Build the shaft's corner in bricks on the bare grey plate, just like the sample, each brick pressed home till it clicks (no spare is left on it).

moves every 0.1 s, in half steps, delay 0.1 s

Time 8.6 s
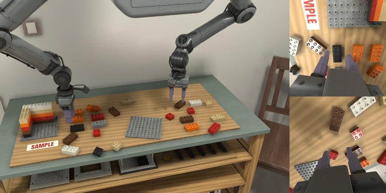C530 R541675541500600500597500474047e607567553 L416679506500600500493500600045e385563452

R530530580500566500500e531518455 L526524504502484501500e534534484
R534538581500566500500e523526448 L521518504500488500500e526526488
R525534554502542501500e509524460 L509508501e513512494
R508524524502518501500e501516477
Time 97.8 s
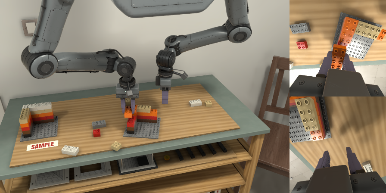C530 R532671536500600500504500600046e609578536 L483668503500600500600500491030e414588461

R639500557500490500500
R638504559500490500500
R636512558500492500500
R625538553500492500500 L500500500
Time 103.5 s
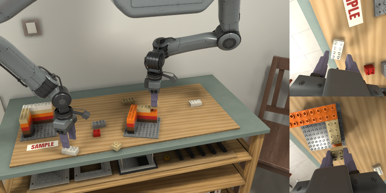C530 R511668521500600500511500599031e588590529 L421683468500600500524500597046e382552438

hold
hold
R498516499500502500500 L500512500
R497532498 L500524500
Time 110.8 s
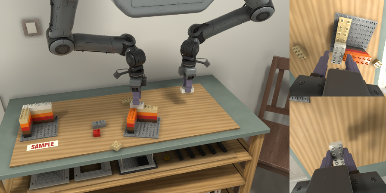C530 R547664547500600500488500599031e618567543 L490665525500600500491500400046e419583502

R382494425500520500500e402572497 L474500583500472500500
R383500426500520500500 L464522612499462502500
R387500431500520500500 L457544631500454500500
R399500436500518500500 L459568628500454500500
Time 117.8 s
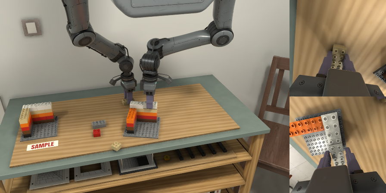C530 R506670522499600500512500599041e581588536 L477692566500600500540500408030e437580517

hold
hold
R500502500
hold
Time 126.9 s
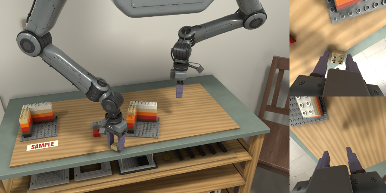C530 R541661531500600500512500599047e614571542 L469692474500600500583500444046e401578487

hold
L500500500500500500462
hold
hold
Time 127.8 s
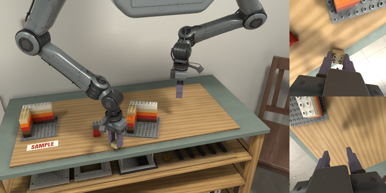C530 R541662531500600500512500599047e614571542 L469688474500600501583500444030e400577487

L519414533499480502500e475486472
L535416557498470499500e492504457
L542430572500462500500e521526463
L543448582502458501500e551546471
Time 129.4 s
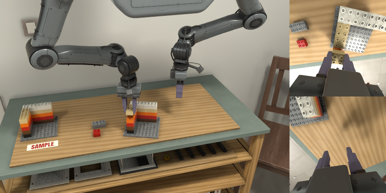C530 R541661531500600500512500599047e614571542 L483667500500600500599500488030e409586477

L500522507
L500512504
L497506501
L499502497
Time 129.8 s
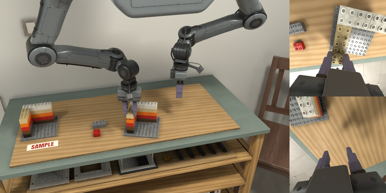C530 R541661531500600500512500599047e614571542 L483670501500600500599500488030e408585479

L504500498
L500500500
L496500502
L497502501
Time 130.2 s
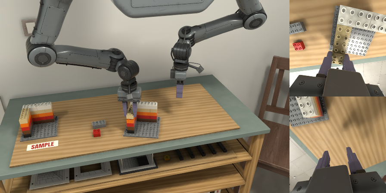C530 R541661531500600500512500599047e614571542 L483670501500600500599500488030e408585479

L503502499
L501510498
L499518497
L497518498
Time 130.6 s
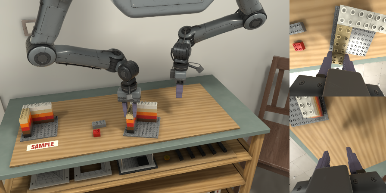C530 R541661531500600500512500599047e614571542 L483671501500600500599500488031e408584479

hold
hold
L498508499500500500510
L500502500500500500516
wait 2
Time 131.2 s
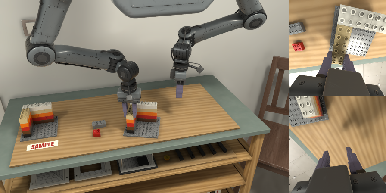C530 R541662531500600500512500599047e614572542 L483671501500600500599500488036e408585479

hold
L500496500
L500484500
L497470498e505502489
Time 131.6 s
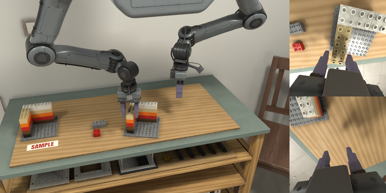C530 R541661531500600500512500599047e614571542 L483671501500600500599500488046e408585478

L483454494e498500477
L460448489e481490467
L420466477e434456463
L386488468e392418465
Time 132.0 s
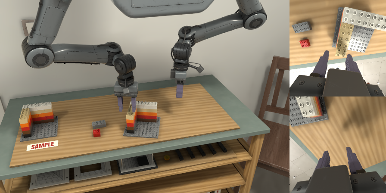C530 R541661531500600500512500599047e614571542 L479662499500600500599500488046e406584474

L376498464e389398463
L391500471
L429500481
L463502491
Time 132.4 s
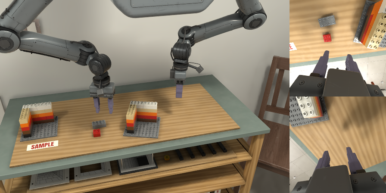C530 R540661531500600500512500599047e614571542 L454660492500600500599500488046e384564465

L488502497
hold
L500500500
hold
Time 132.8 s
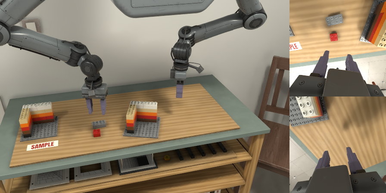C530 R541661531500600500512500599047e614571542 L449660491500600500599500488046e381560463

hold
hold
hold
hold
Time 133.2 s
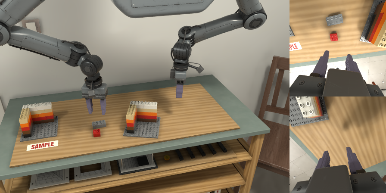C530 R541661531500600500512500599047e614571542 L449660491500600500599500488046e381560463

hold
hold
hold
hold
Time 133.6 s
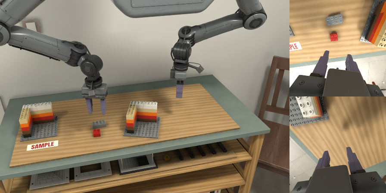C530 R541661531500600500512500599047e614571542 L449660491500600500599500488046e381560463

done
